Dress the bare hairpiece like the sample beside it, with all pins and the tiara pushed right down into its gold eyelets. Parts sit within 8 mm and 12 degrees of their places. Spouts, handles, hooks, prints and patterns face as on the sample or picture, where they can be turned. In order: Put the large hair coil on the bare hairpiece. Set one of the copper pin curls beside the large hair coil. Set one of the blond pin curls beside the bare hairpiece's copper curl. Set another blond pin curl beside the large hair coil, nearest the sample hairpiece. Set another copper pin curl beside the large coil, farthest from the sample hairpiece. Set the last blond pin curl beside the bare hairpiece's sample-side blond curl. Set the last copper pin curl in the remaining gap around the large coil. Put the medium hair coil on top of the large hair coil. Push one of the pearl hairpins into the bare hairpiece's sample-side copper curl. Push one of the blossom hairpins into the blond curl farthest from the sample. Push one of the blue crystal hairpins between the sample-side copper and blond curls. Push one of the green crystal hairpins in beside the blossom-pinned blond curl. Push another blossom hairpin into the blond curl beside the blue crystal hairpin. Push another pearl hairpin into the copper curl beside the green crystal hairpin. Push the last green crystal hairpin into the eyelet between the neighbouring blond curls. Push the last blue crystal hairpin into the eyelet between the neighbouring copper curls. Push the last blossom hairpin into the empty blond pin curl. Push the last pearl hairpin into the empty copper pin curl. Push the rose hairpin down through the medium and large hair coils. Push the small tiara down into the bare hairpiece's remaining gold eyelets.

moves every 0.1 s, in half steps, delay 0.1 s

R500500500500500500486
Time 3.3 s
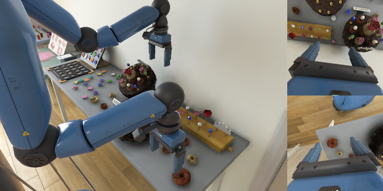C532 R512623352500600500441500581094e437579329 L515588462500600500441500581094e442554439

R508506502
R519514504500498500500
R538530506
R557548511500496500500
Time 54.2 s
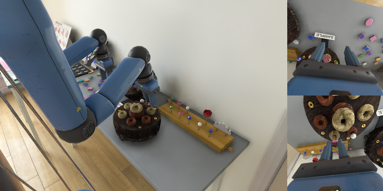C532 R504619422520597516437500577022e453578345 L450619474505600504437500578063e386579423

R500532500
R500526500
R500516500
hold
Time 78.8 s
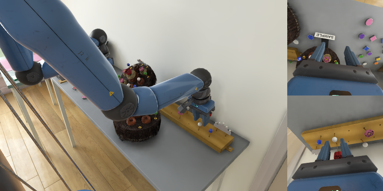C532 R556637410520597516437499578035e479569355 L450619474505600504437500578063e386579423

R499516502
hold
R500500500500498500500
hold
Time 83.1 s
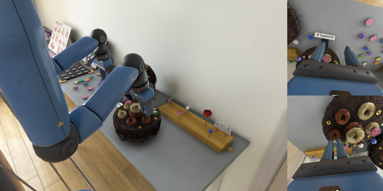C532 R499621407520597517437500577015e445579332 L450619474505600504437500578063e386579423

R500526500
R501516498
hold
R501508498
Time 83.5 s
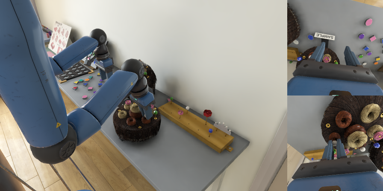C532 R499624407521596517437500577015e445579331 L449619474506600504437500578063e386579423

R501502498
hold
hold
hold
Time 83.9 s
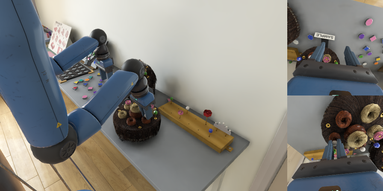C532 R500624407520597517437500577015e445579331 L450619474505600504437500578063e386579423

R500500500500500500500
hold
hold
hold
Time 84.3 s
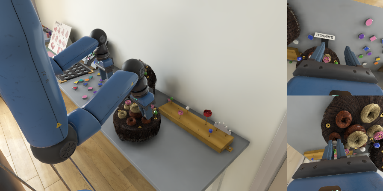C532 R499624407520596517437499577015e445579331 L450619474505600504437500578063e386579423

hold
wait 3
R500500500500500500513
hold
hold
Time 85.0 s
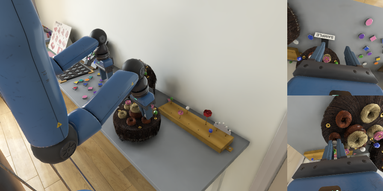C532 R500624407520597517437500577019e445579331 L450619474505600504437500578063e386579423

hold
hold
R500490500
R500478500
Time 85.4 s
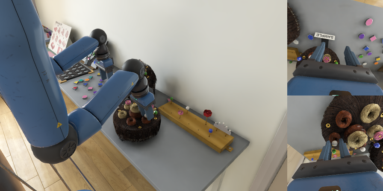C532 R500623407520597517437500577028e445579331 L450619474505600504437500578063e386579423

R505464508
R514452520499500497500
R527466544502500497500
R544498571502500497500
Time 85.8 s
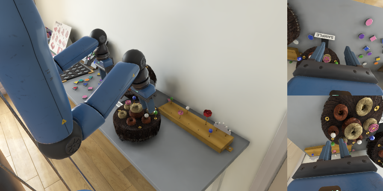C532 R502615411521596517437500577028e447579334 L450619474505600504437500578063e386579423

R555522584
R557528588502500497500
R555530587
R554532586504500498500
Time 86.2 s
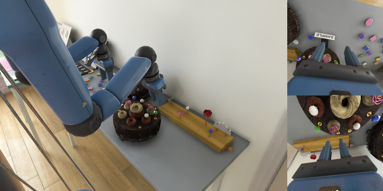C532 R515621431523596518437501577028e459576354 L450619474505600504437500578063e386579423

R554532586505500496500
R554532586
R554530586504500498500
R553530583504500498500
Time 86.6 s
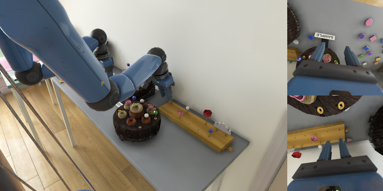C532 R527628450525595520437500578028e470567371 L450619474505600504437500578063e386579423

R543534565502500497500
R526540539502500497500
R511542516
R502536504
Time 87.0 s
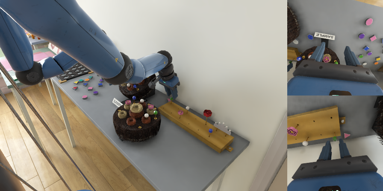C532 R533636460526594521437501578028e477556383 L450619474505600504437500578063e386579423

R500524500
hold
hold
hold
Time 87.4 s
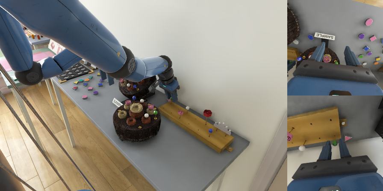C532 R533639460527594521437500578028e478554385 L450619474505600504437500578063e386579423

R499500497500500500480
R499500497
hold
hold
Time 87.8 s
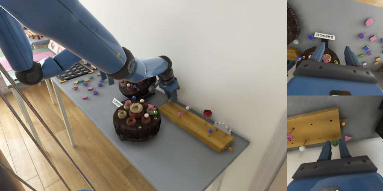C532 R533640460527594521437500578019e478555384 L450619474505600504437500578063e386579423

hold
hold
R500496500
R500482500
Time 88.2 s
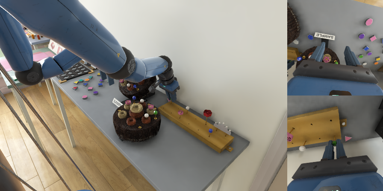C532 R533639460527594521437500578013e478555384 L450619474505600504437500578063e386579423

R500466500
R498446499
R493430496
R477418488
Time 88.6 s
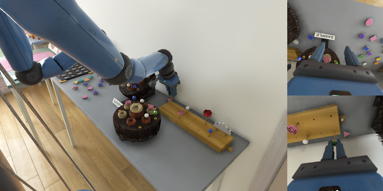C532 R533628460527594522437500578013e475559380 L450619474505600504437500578063e386579423

R455418478
R432434466
R416454457
R409470453
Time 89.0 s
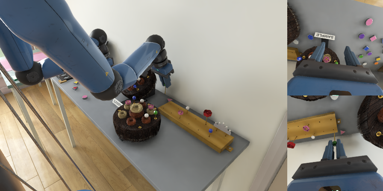C532 R519614453527594522437500578013e466568370 L450619474505600504437500578063e386579423

R405478452
R405482452
R406482451
R406482451
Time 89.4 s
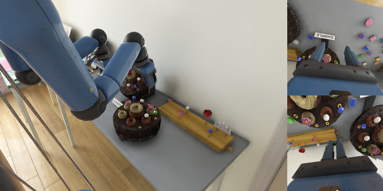C532 R499609442527594522437500578013e455575358 L450619474505600504437500578063e386579423

R403482451
R403484451
R408492452
R421520460
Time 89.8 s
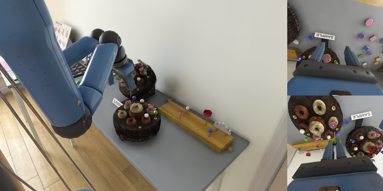C532 R478605432527594522437500578013e448578346 L450619474505600504437500578063e386579423

R439546470
R465550484
R488540493
R497522498
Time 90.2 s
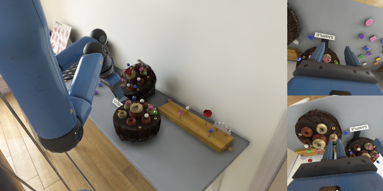C532 R470614427527594521437500578013e446579338 L450619474505600504437500578063e386579423

hold
hold
R500498500
hold
hold
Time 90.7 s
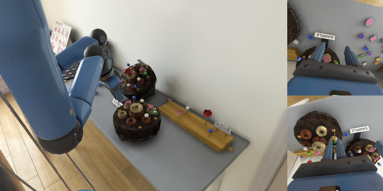C532 R470615427527594521437500578013e446579338 L450619474505600504437500578063e386579423

R501512498
R502526497
R502534497
R501536498
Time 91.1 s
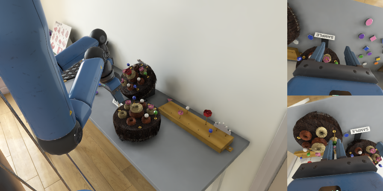C532 R470619427527594521437500578013e446579336 L450619474505600504437500578063e386579423

R501534498
R501530498
R501518498
hold
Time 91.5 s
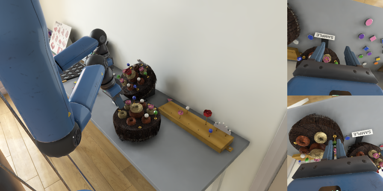C532 R470624427527594522437500578013e446579336 L450619474505600504437500578063e386579423

R501506498
R501500498
hold
R501498498
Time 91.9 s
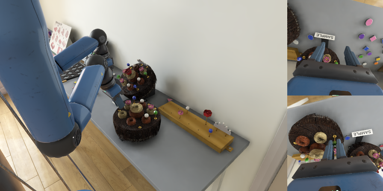C532 R470624427527594522437500577013e446579336 L450619474505600504437500578063e386579423

hold
hold
R501498498500500500515
hold
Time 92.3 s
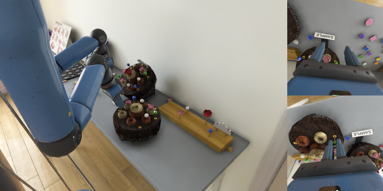C532 R470624427526594522437500578013e446579336 L450619474505600504437500578063e386579423

hold
hold
hold
hold
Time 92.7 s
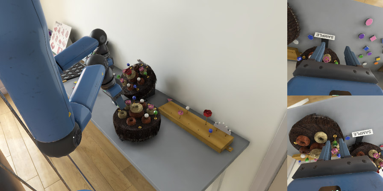C532 R470624427526594522437500578028e446579335 L450619474505600504437500578063e386579423

R500494500
R500482500
R503464499
R509446496
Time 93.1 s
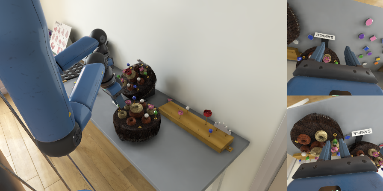C532 R470620427526594521437500578028e446579336 L450619474505600504437500578063e386579423

R531446491499500502500
R563458484
R586480477497502501500
R596502471497500501500
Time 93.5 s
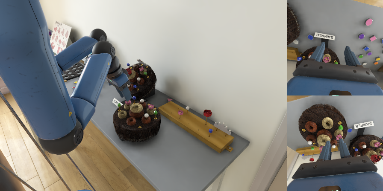C532 R483611423525595521437500578028e447579338 L450619474505600504437500578063e386579423

R597514470499500502500
R596518471499500502500
R596518471497500501500
R598516472
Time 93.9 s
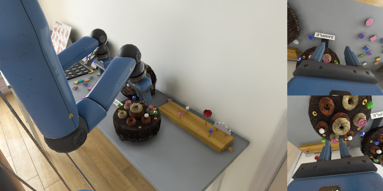C532 R504615417523595520437500577028e450579340 L450619474505600504437500578063e386579423

R598518472
R597518474499500502500
R595516473
R596516471497502501500
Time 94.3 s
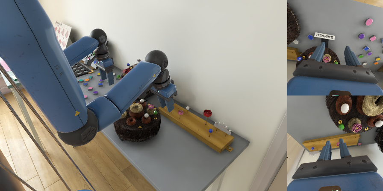C532 R526619411522596519437499577028e457578344 L450619474505600504437500578063e386579423

R596516471
R598516472498500499500
R596516471
R596516471499500502500
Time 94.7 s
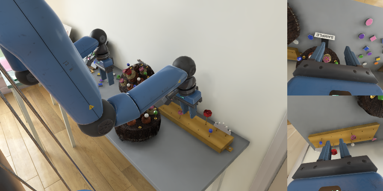C532 R547622404522596518437500578028e469574348 L450619474505600504437500578063e386579423

R590526474
R579542477497500501500
R554552483
R526552492
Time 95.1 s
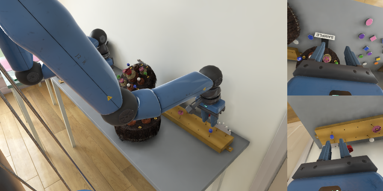C532 R564631400520597516437500578028e482569352 L450619474505600504437500578063e386579423

R505546499500500500500
R497536501
R497522501
R500510500
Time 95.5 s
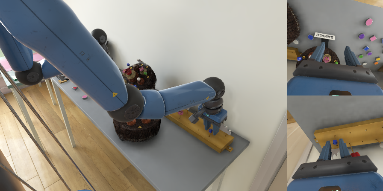C532 R565639399520597516437500578028e484568352 L450619474505600504437500578063e386579423

R500502500
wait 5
R500498500
hold
hold
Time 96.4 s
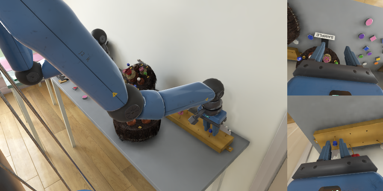C532 R565639399520597516437500578028e484568352 L450619474505600504437500578063e386579423

R500500500500500500480
hold
hold
hold
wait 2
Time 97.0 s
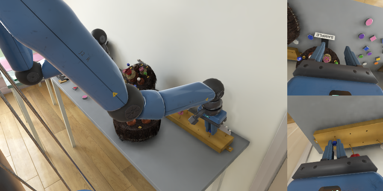C532 R565640399520597516437500578014e484568352 L450619474505600504437500578063e386579423

R498496499
R498482499500500500495
R497466501
R493446500
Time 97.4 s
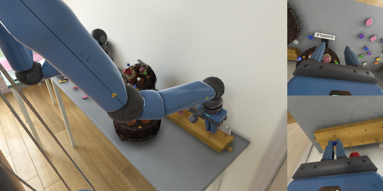C532 R565636399520597516437500578013e483569352 L450619474505600504437500578063e386579423

R479436499
R444446499
R412462499
R396474498
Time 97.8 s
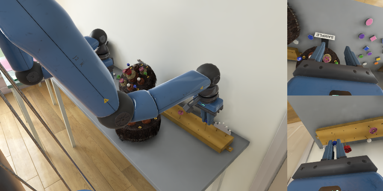C532 R554624399520596516437500578013e473573348 L450619474505600504437500578063e386579423

R392478498
R392480498
R393480499
R393482499
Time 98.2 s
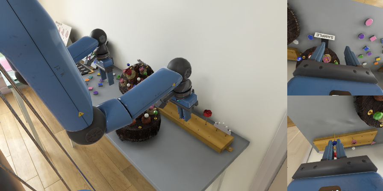C532 R533620399521596516437500578013e460577343 L450619474505600504437500578063e386579423

R393482499
R392480498
R392480498
R398482500
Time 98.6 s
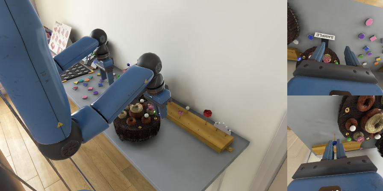C532 R507615399521596516437500578013e444579331 L450619474505600504437500578063e386579423

R409486499
R437500500
R465514500
R486514501
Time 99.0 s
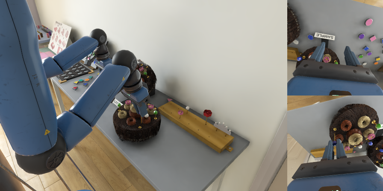C532 R493614398520597516437500578013e440579324 L450619474505600504437500578063e386579423

hold
hold
R500500500
R500502500
R501512498
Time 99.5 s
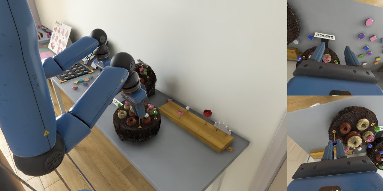C532 R492615399520597516437500578013e440579323 L450619474505600504437500578063e386579423

R502526497
R502534497
R501538498
R500536500
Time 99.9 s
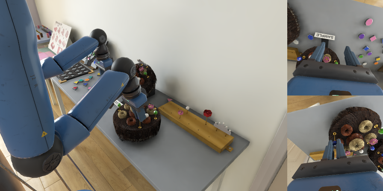C532 R493621398520597516437500578013e439579322 L450619474505600504437500578063e386579423

R500530500
R500516500
hold
R501508498
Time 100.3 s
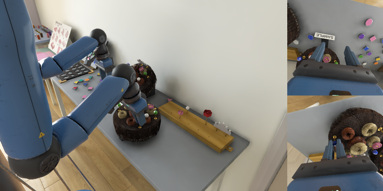C532 R493624398521596517437500578013e439578322 L449619474506600504437500578063e386579423

R501502498
hold
hold
hold
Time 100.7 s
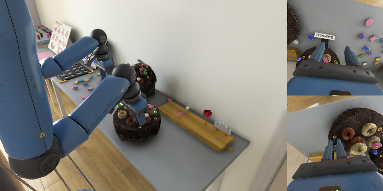C532 R493624398520597517437500578013e439579322 L450619474505600504437500578063e386579423

R498500499500500500500
hold
hold
hold
